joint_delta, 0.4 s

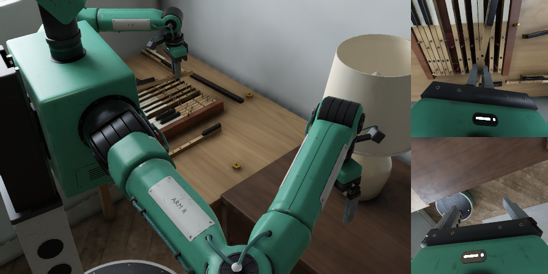R joints 19 88 -6 120 -85 102 -149, 416 -479 1058, 0 0 -100, 0 -100 0, 110. L joints 46 71 -53 109 -104 90 30, 502 435 886, -2 0 -100, 6 100 0, 11. Torso joints 639. Base. Camera -146 -1037 1824, 36 71 -61, 87 -49 -5

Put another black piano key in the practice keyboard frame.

R499502501500501499500500 L499454473520469501692489
